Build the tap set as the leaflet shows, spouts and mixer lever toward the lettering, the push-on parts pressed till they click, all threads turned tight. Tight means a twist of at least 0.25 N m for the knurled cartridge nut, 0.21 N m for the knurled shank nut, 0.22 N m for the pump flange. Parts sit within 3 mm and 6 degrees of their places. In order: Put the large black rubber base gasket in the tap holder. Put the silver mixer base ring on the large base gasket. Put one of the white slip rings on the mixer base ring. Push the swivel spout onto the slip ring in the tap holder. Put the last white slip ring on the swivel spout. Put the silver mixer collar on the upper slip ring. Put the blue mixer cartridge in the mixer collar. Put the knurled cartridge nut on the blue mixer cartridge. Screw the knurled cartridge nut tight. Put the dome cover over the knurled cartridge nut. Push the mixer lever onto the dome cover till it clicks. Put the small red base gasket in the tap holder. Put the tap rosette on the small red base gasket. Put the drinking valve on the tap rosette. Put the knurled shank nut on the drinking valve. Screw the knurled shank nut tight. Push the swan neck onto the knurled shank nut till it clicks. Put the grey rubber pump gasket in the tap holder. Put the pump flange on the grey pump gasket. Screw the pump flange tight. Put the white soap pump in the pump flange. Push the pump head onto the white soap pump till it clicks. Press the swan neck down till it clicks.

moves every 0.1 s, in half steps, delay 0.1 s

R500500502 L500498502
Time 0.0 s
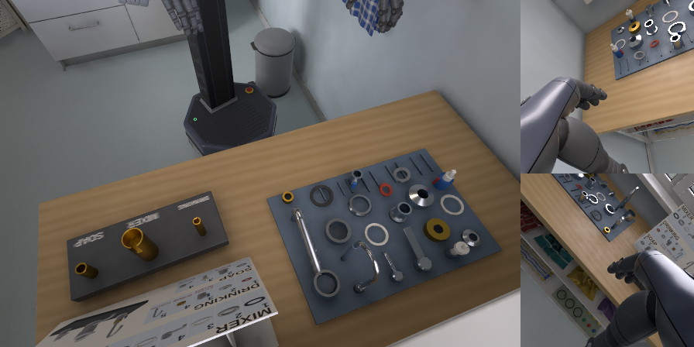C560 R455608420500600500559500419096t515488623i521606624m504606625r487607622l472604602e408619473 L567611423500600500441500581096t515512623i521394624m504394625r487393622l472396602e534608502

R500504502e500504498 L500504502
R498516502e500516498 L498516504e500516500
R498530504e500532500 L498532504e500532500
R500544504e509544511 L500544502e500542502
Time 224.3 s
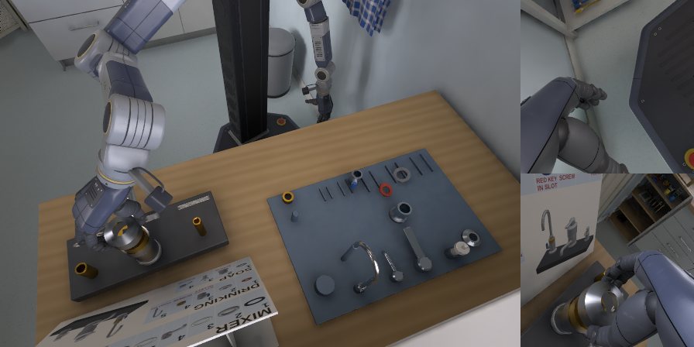C560 R437631293500600500420500440054t515513625i524581625m506582625r490543555l478542551e422604375 L563768485472587540450451572096t515512623i521394624m504394625r487393622l472396602e545641508

hold
hold
hold
R501510506
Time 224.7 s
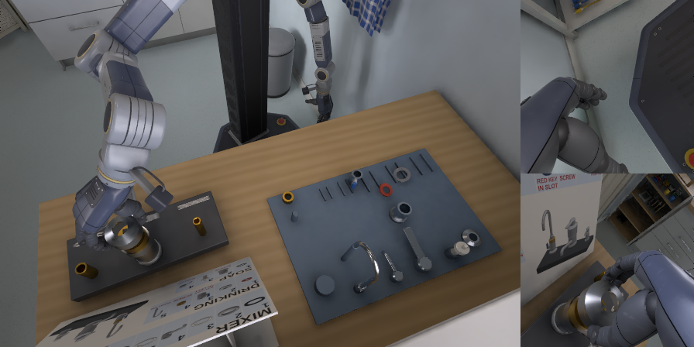C560 R437631293500600500420500440054t515513624i524581625m507582625r490543555l478542551e422604375 L563768485472587540450451572096t515512623i521394624m504394625r487393622l472396602e545641508

R501522506
R500520504
R500514504
R500512504
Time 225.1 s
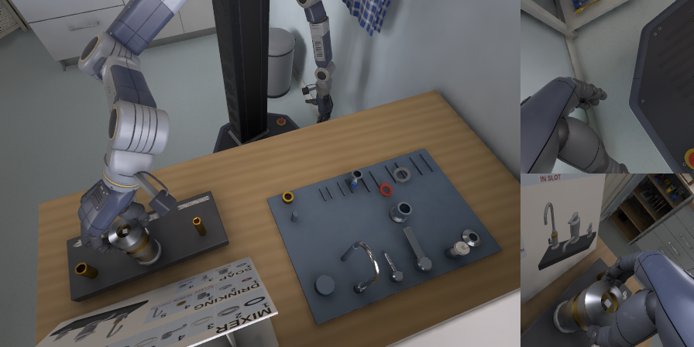C560 R437636293500600500420500440054t515513624i524581625m507582625r490543555l478542551e422606376 L563768485472587540450451572096t515512623i521394624m504394625r487393622l472396602e545641508

R500510502
hold
hold
hold
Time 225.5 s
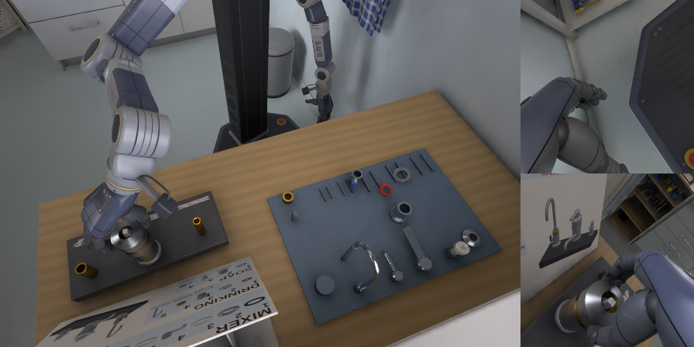C560 R437637293500600500420500440054t515513624i524581625m507582625r490543555l478542551e422607376 L563768485472587540450451572096t515512623i521394624m504394625r487393622l472396602e545641508

R500512504
R500522504
R500516504
hold
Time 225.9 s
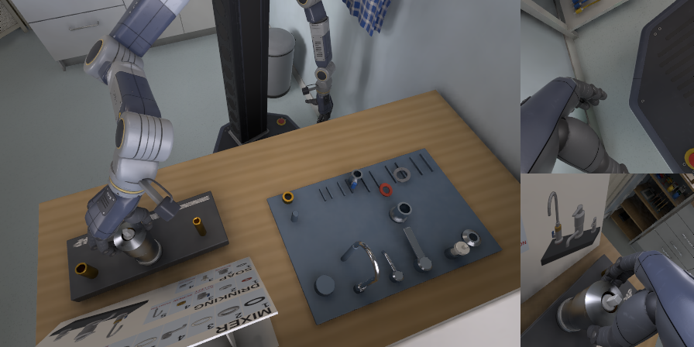C560 R437641293500600500420500440054t515513624i524581625m507582625r490543555l478542551e423609377 L563768485472587540450451572096t515512623i521394624m504394625r487393622l472396602e545641508

hold
Rt502523496i498488499m499488498
Rt501508500i499496500m500496500
Rt500499500i500501500m500501500
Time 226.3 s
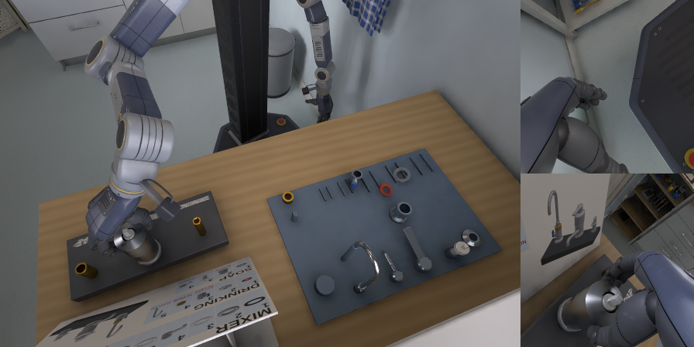C560 R437641293500600500420500440055t515513624i523582625m506582626r490543555l478542551e423609377 L563768485472587540450451572096t515512623i521394624m504394625r487393622l472396602e545641508

Rt500498500i500502500m501502500
Rt500497500i500503500m500503500
Rt500497500i500504500m500504500
Rt500493500i500506500m500506500r500498504l500499504
Rt500495500i500504500m500503500l500499503
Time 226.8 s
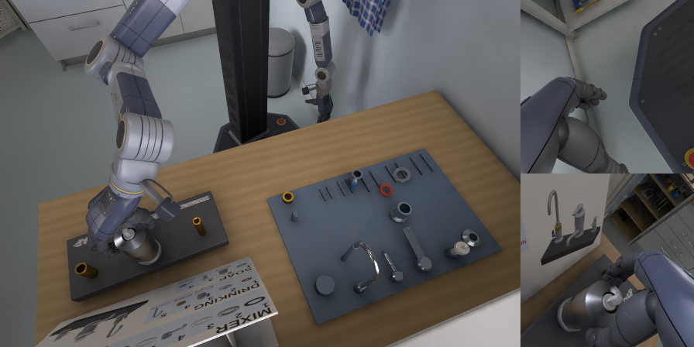C560 R437641293500600500420500440065t515507625i524587625m507588626r490543556l478541552e423609377 L563768485472587540450451572096t515512623i521394624m504394625r487393622l472396602e545641508

Rr500498507l501498505
Rr500500504l500500503
Rr500500502l500500503
Rt500501500r500500502l500500502
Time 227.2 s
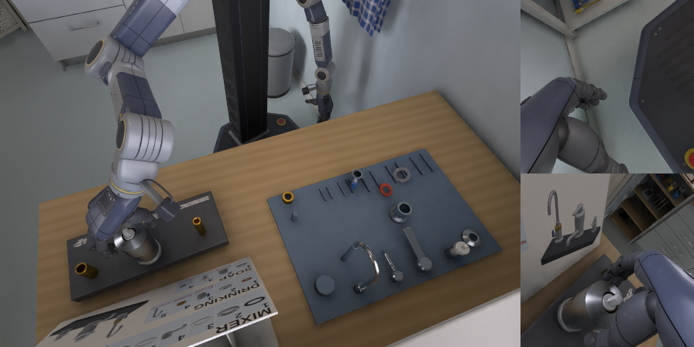C560 R437641293500600500420500440070t515504625i524589625m507589626r490541562l478540557e423609377 L563768485472587540450451572096t515512623i521394624m504394625r487393622l472396602e545641508

hold
Rr500500502l500500501
R500492502r500500502l500500501
R500466502e493482493
R500438502r500499501e491468485
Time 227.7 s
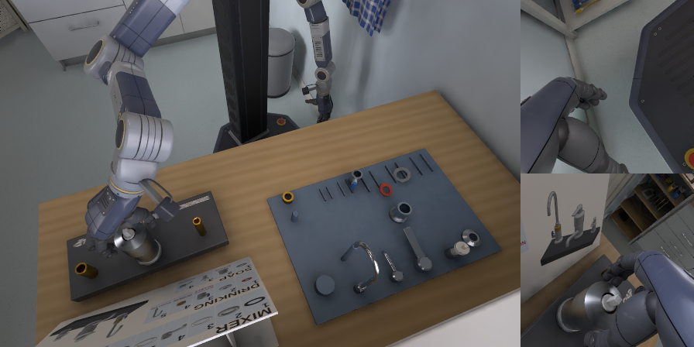C560 R437638293500600500420500440069t515505625i524589625m507589626r490541565l478540559e422607377 L563768485472587540450451572096t515512623i521394624m504394625r487393622l472396602e545641508

R500430504e492466483
R502438504l501499501
R502464504
R500488502
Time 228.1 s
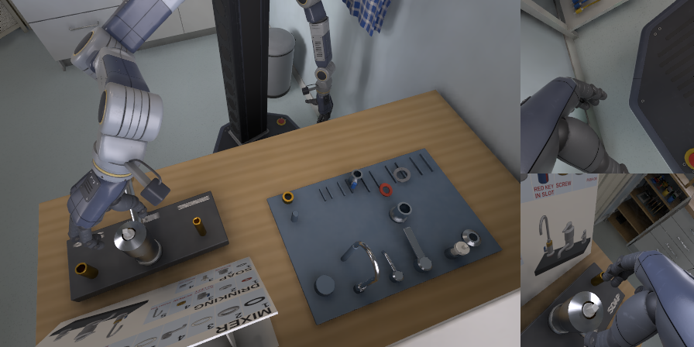C560 R437626293500600500420500440069t515505625i524589625m507589626r490540566l479539559e421601373 L563768485472587540450451572096t515512623i521394624m504394625r487393622l472396602e544641508

R500498502
hold
hold
B501501506
B502503516
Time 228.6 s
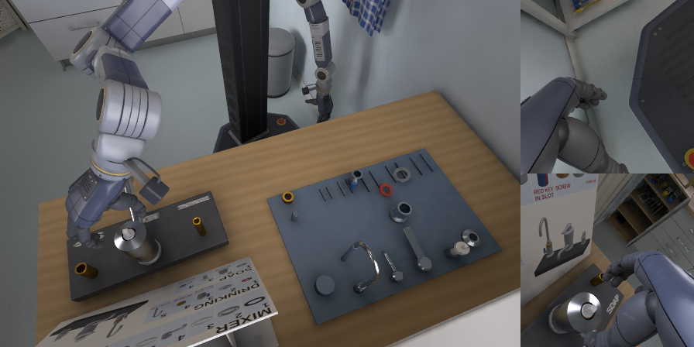C560 R437626293500600500420500440069t515505625i524589625m507589626r490540566l479539560e422601373 L563768485472587540450451572096t515512623i521394624m504394625r487393622l472396602e544641508

B504505528
B505507539
B506509548
B507510556
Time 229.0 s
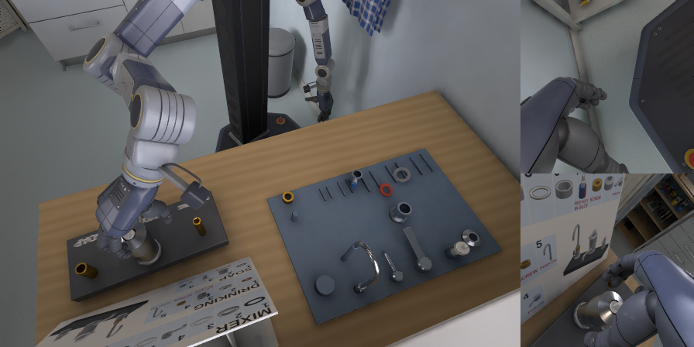C560 R458626288500600500426500433069t515505625i524589625m507589626r490540566l479539560e437601364 L564768491468587537443451566096t515512623i521394624m504394625r487393622l472396602e543641513

B508511564
B509512570
B509513573
B509514575
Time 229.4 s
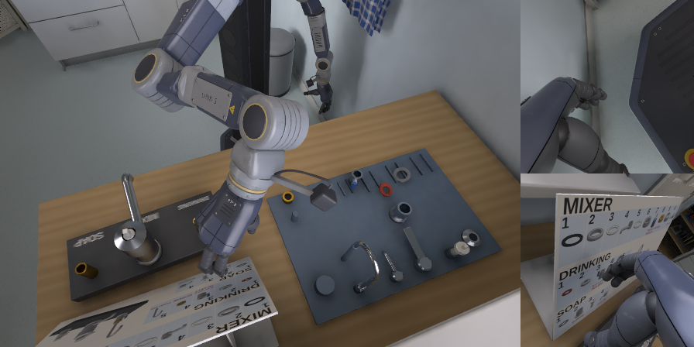C560 R501626282500600500441500419069t515505625i524589625m507589626r490540566l479539560e467601353 L565768503461587530431451553096t515512623i521394624m504394625r487393622l472396602e539641520

B509514576
B509514575
B509513572
B508512566
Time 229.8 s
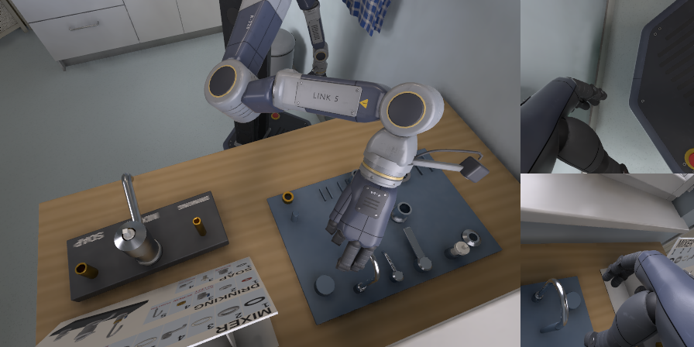C560 R558626289500600500464500407069t515505625i524589625m507589626r490540566l479539560e502601348 L562768519455587519420451534096t515512623i521394624m504394625r487393622l472396602e533641528

B508511560
B507509552
B505507543
B504506533
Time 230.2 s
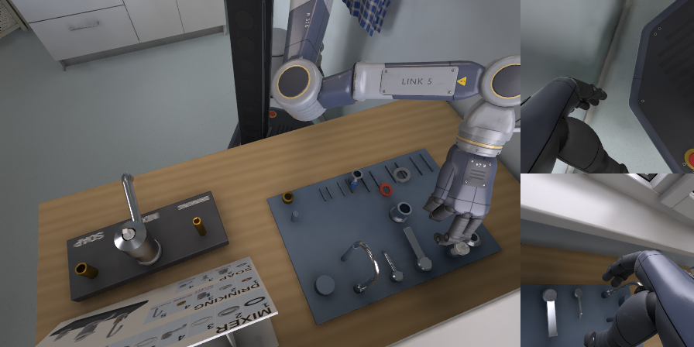C560 R589626300500600500478500402069t515505625i524589625m507589626r490540566l479539560e526601350 L558768527453587512415451521096t515512623i521394624m504394625r487393622l472396602e528641532

B503504522
B501502510
hold
hold
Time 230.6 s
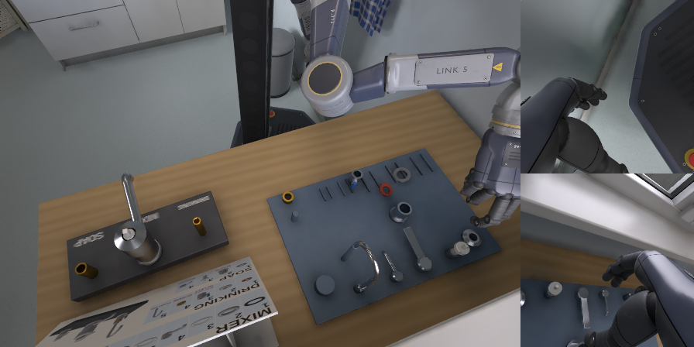C560 R600626305500600500484500401069t515505625i524589625m507589626r490540566l479539560e532601351 L556768530452587509414451516096t515512623i521394624m504394625r487393622l472396602e527641534

hold
hold
hold
hold
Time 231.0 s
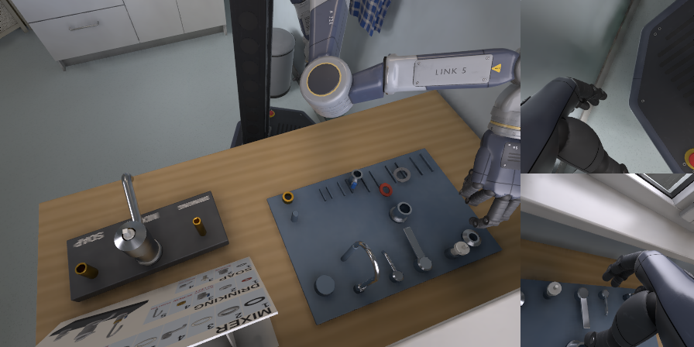C560 R599626305500600500484500401069t515505625i524589625m507589626r490540566l479539560e532601351 L556768530452587509414451517096t515512623i521394624m504394625r487393622l472396602e527641533

hold
R491522487500512500500i500499500m499498500
R485552471500526500500t500509500i500490500m499490500
R480578456500538500500t500511500i500488500m500488500
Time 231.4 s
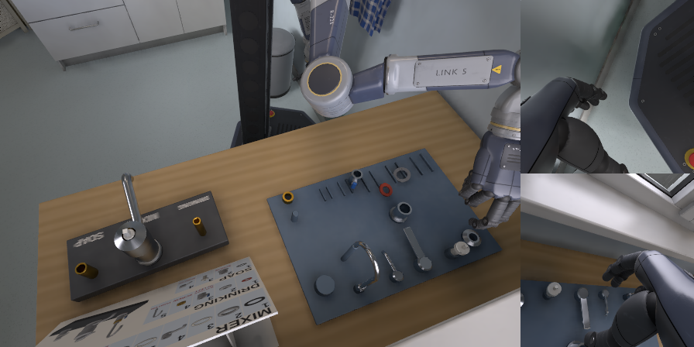C560 R598630302500600500477500403068t515505625i524588625m506588626r490540566l479539560e534603352 L556768530452587509414451517096t515512623i521394624m504394625r487393622l472396602e527641533

R475592446498546500500t500510500i500490500m500495500e529518509
R472598442498550500500t500503500m500496500e537512509
R473594446498548498500t500503500e547506506
R481578464498534498500i500498499m500496499
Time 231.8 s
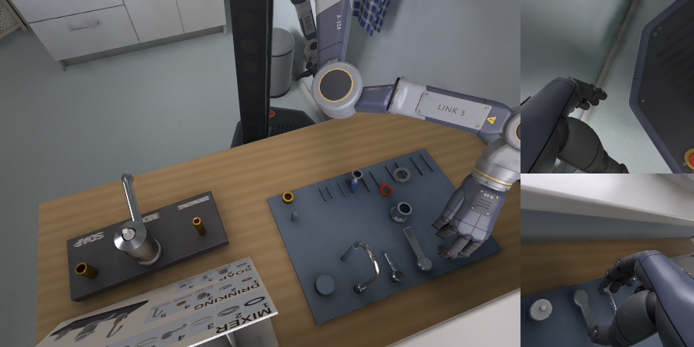C560 R593651290500600501445500416047t515515625i524577626m506578626r490540566l479539560e542606354 L556768530452587509414451517096t515512623i521394624m504394625r487393622l472396602e527641533

R488554479498518500500t501509498i500495499m500494498r500501498l500501498
R493526493498508500500t500501500i500501500m500500499r500500501l500501500
Ri500502501m500502501r500500501l500500501
Rm500503501
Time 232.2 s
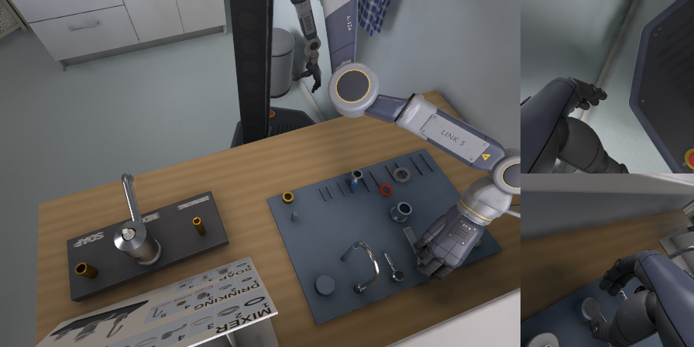C560 R591661286500600500435500424040t515520624i524575625m506574624r490540566l479540559e546607355 L556768530452587509414451517096t515512623i521394624m504394625r487393622l472396602e527641534

hold
R500502502t500499500
R502518502500498500500
R502534502
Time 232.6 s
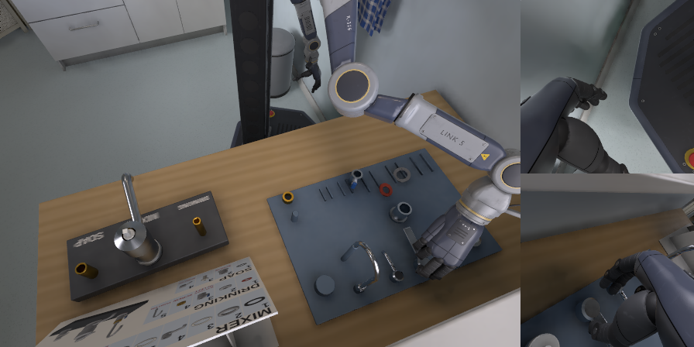C560 R591662286500600500435500424044t515518625i524576626m506576625r490540566l479539560e546608355 L556768530452587509414451517096t515512623i521394624m504394625r487393622l472396602e527641533

R502538502500498500500
R500530502
R498514502
hold
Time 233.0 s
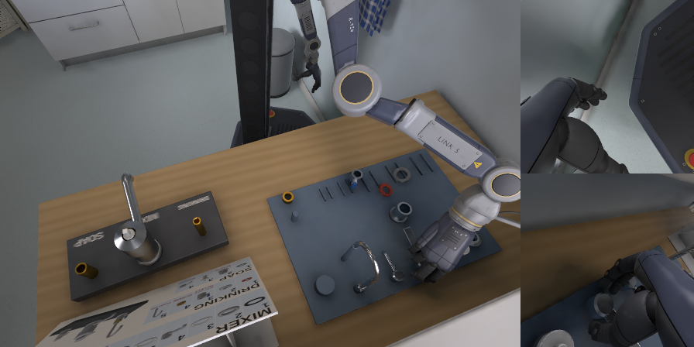C560 R591670286500600500436500423044t515517625i524576626m506576625r490540566l479539560e548609357 L556768530452587509414451517096t515512623i521394624m504394625r487393622l472396602e527641533

hold
Rt500505500i500495500m500496500
R498498502t500506500i500494500m500495500
Ri500494500m500495500
Rt500505500i500494500m500495500
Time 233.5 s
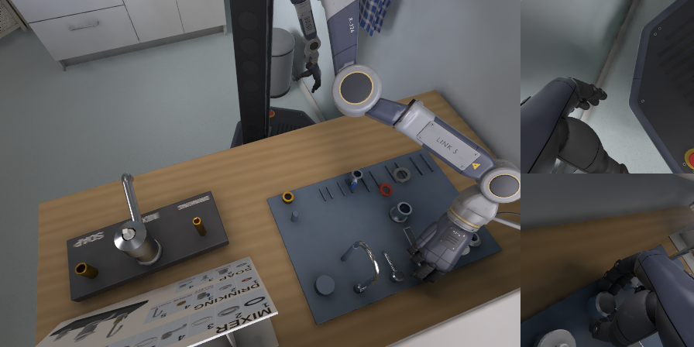C560 R591670286500600500436500423035t515522625i524571626m506572625r490540566l479539560e548609357 L556768530452587509414451517096t515512623i521394624m504394625r487393622l472396602e527641533

Rt500505500i500494500m500495500
Ri500493500m500495500
Rt500500499i500498500m500495500
Rt500506498i499496498m500498499
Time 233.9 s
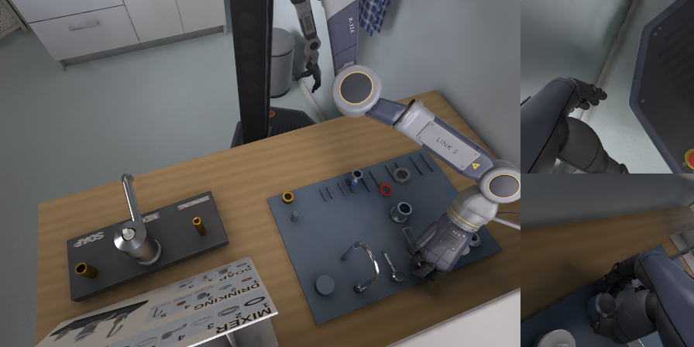C560 R591670286500600500436500423027t515525625i524566626m506567626r490540566l479539560e548609357 L556768530452587509414451517096t515512623i521394624m504394625r487393622l472396602e527641533

Rt502518495i499491497m500494497r500500497l500500498
Rt503528491i498486495m500490495l501500497
Rt503530490i498485495m500488495r500500497
Rt503528490r500500497l501501497
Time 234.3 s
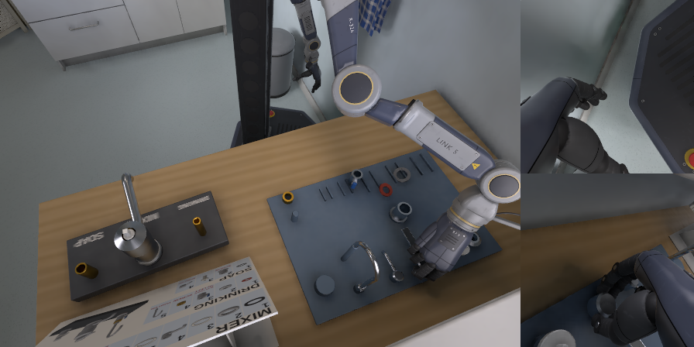C560 R591670286500600500436500423024t515527624i524565625m506567625r490540564l479539558e548609357 L556768530452587509414451517096t515512623i521394624m504394625r487393622l472396602e527641533

Rr500500497
Rm499487495r500500497l500500498
Rr500500497l500500498
hold
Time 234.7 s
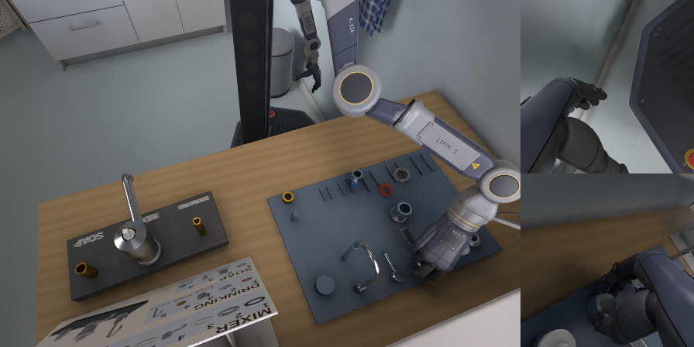C560 R591670286500600500436500423024t515528624i524565625m506567625r490540560l479540555e548609357 L556768530452587509414451517096t515512623i521394624m504394625r487393622l472396602e527641533

Rr500501497l500501498
hold
hold
R498466502r499501499l500501498
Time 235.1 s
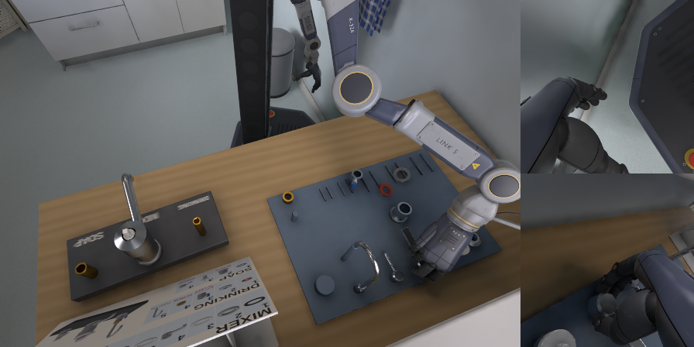C560 R591670286500600500436500423023t515528624i524565625m506567625r491541557l479541552e548609357 L556768530452587509414451517096t515512623i521394624m504394625r487393622l472396602e527641533

R498432502
R498410502
R498402502r500502499e488464479
R498398502
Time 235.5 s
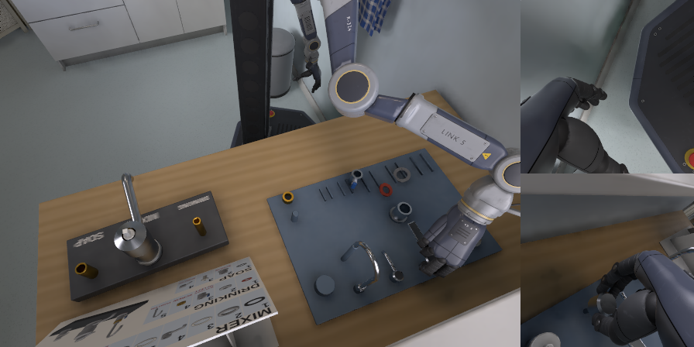C560 R592655286500600500436500423023t515528624i524565625m506567625r490542557l478542551e545604353 L556768530452587509414451517096t515512623i521394624m504394625r487393622l472396602e527641533

R498398502
R500398502
R498402502
R498416502e503456486
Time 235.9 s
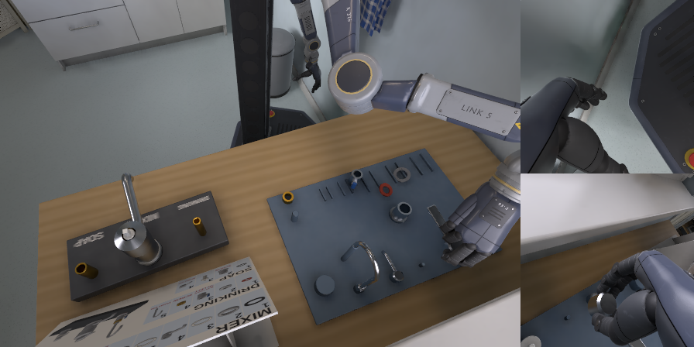C560 R591633286500600500436500423023t515528624i524565625m506567625r490543556l478542551e545596350 L556768530452587509414451517096t515512623i521394624m504394625r487393622l472396602e527641533

R498434502
R498462502
hold
hold
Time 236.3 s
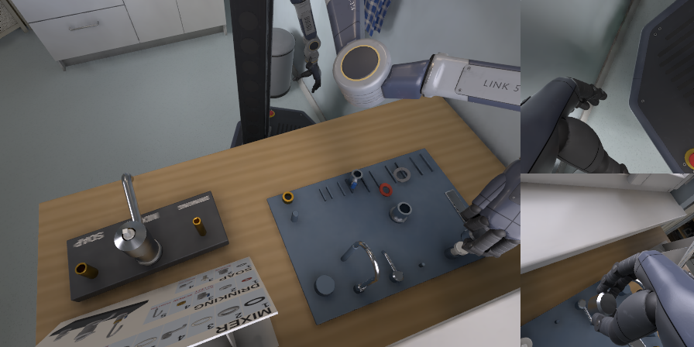C560 R591621286500600500436500423023t515528624i524565625m506567625r490543556l478542551e545591348 L556768530452587509414451517096t515512623i521394624m504394625r487393622l472396602e527641533

hold
hold
B500500497
B499501489
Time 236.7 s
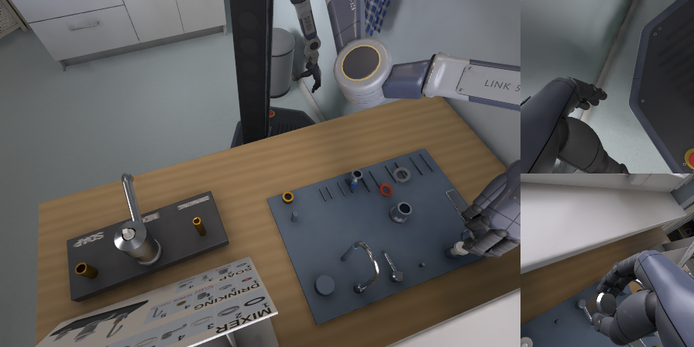C560 R591621286500600500436500423023t515528624i524565625m506567625r490543556l478542551e545591348 L556768530452587510414451517096t515512623i521394624m504394625r487393622l472396602e527641533

B498501478
B497502466
B496503456
B495503447
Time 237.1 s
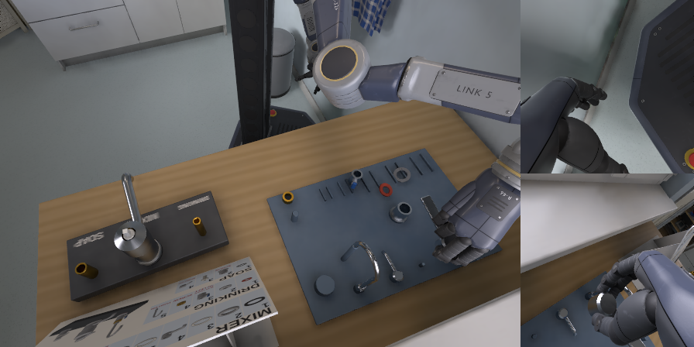C560 R571622281500600500428500430023t515528624i524565625m506567625r490543556l478542551e531591348 L561768528453587514416451525096t515512623i521394624m504394625r487393622l472396602e531641534

B495503439
B495504432
B494505427
B494505425
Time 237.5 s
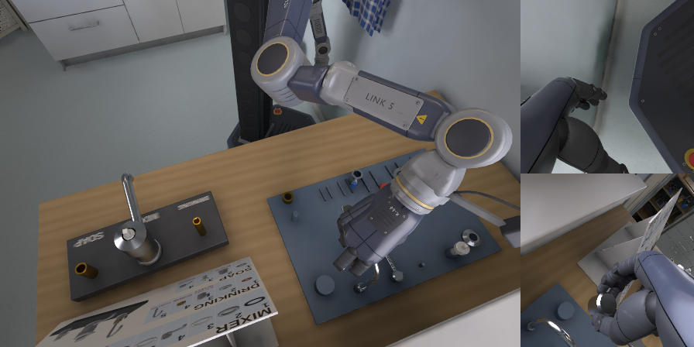C560 R528622278500600500416500446023t515528624i524565625m506567625r490543556l478542551e503591352 L569768522457587524423451542096t515512623i521394624m504394625r487393622l472396602e541641534

B494505425
Rt504527490 B494505426
B494504428
B494504433
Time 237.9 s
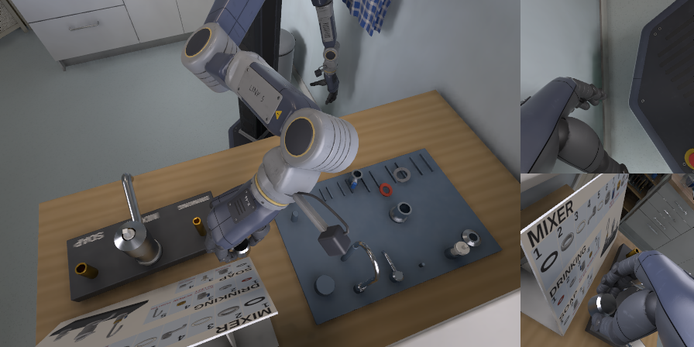C560 R481621285500600500406500467023t516528624i524565625m506567625r490543556l478542551e473591363 L576768513464587533435451558096t515512623i521394624m504394625r487393622l472396602e552641531

B495504440
B496503448
B496502457
B497502467
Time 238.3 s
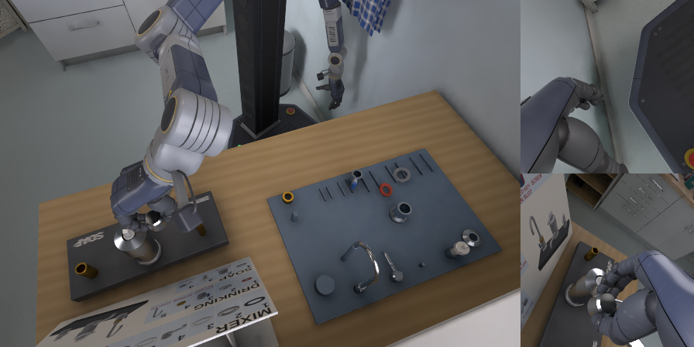C560 R446621298500600500401500484023t516528624i524565625m506567625r490543556l478542551e453591375 L580768506470587539446451569096t515512623i521394624m504394625r487393622l472396602e559641528

B498501479
B499500490
hold
hold
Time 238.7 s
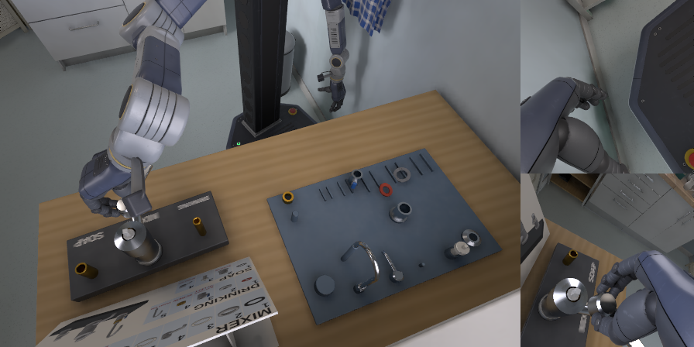C560 R440621301500600500401500487023t516528624i524565625m506567625r490543556l478542551e449591378 L580768504471587539448451570096t515512623i521394624m504394625r487393622l472396602e561641527

R498496498500482500500
R495494492500462500500
R491492487500448500500
R490490481498436500500
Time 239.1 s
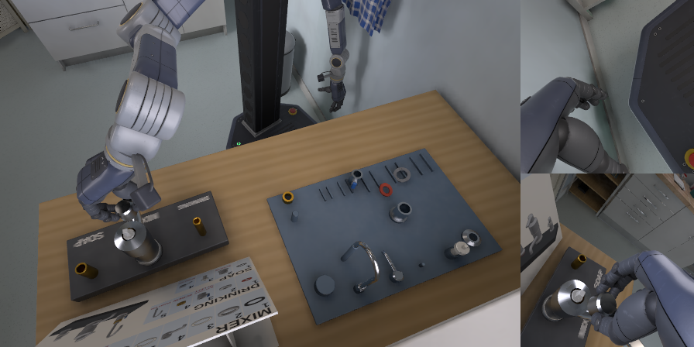C560 R439621298500600501407500462023t516528624i524565625m506567625r490543556l478542551e445592381 L580768504471587539448451570096t515512623i521394624m504394625r487393622l472396602e561641527

R490490481498430500500e463506534
R490492483500432500500e467502531
R493506487500450500500e480508524
R495518492498470500500
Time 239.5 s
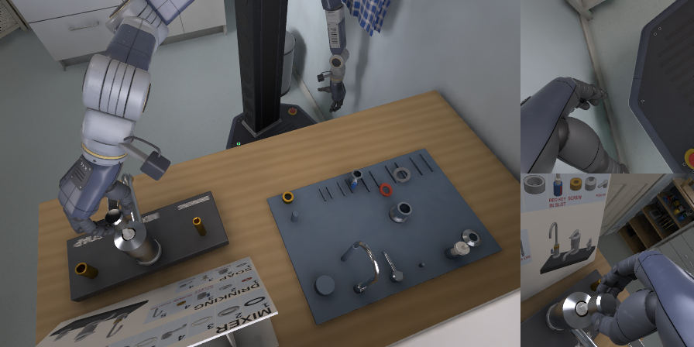C560 R437621294499600501435500424023t516528624i524565625m506567625r490543556l478542551e439594387 L580768504471587539448451570096t515512623i521394624m504394625r487393622l472396602e561641527

R500514498498484498500
Rt502526491m500486494
hold
hold
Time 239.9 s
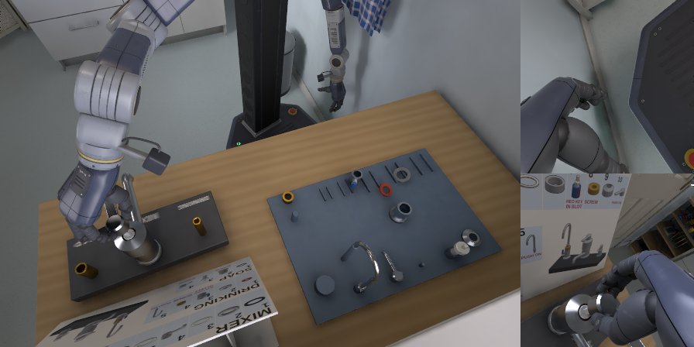C560 R437623293500600500440500420023t515528624i524565625m507567625r490543556l478542551e438595389 L580768504471587539448451570096t515512623i521394624m504394625r487393622l472396602e561641527

hold
hold
R498498504
hold
hold
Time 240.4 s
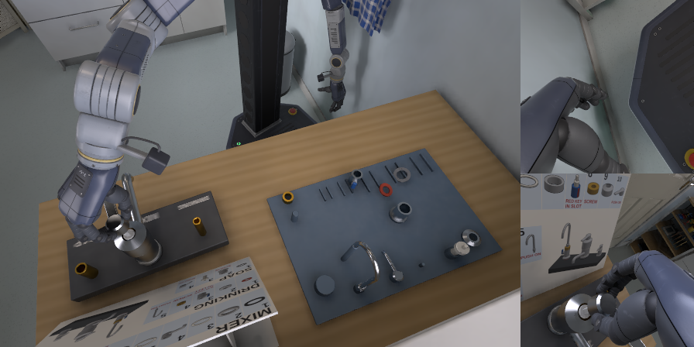C560 R437623294500600500440500420024t515527624i524565625m507567625r490543556l478542551e438595389 L580768504471587539448451570096t515512623i521394624m504394625r487393622l472396602e561641527

hold
R500508502500508500500
R500516502500514502500
R502518504500510502500
R500514504500504500500
